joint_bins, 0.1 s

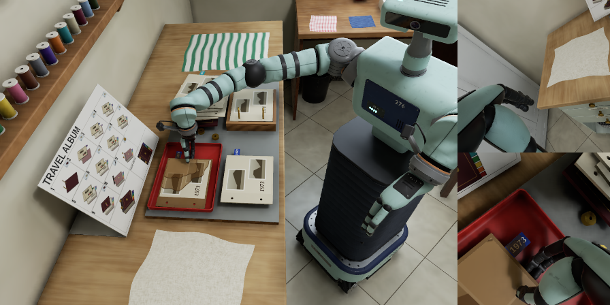R joints 83 49 -58 44 -136 114 -77, 664 -332 946, 39 47 -79, -51 -61 -61, 18, tips 13 25 104, 20 55 105, 6 56 105. L joints 104 83 -56 108 124 -109 85, 497 260 1205, 0 0 -100, -100 0 0, 81, tips 13 10 103, 18 -89 104, 3 -90 105. Torso joints 222. Base. Camera 903 391 1798, -32 -58 -75, -82 56 -8

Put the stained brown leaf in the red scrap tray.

131 126 122 125 125 132 125 53 128 128 128 128 128 128 128 128 128 128 128 128 128 128 128 128 255 128 128 128 128 128 128 128 128 128 128 128 128 128
